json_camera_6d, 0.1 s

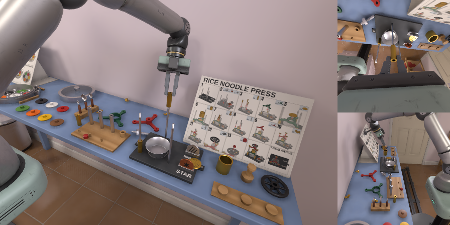R 5 -72 608, -14 99 7, 99 15 -7, 17. Base. Camera 490, 9 -85 -51
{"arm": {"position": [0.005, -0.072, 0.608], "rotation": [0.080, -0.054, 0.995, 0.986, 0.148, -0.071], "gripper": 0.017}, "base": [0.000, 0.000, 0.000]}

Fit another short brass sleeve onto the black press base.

{"arm": {"position": [0.004, -0.065, 0.612], "rotation": [0.080, -0.055, 0.995, 0.986, 0.149, -0.071], "gripper": 0.000}, "base": [0.000, 0.000, 0.000]}
